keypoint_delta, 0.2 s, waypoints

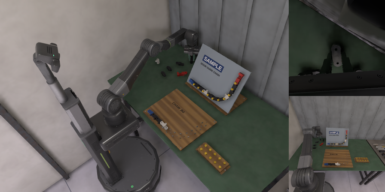R 168 1373 1497, 0 100 0, 95 0 -31, 21. Base. Camera 1393, -12 76 64, 99 15 0

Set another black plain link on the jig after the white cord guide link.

R500497500508500498492500503 B500500500
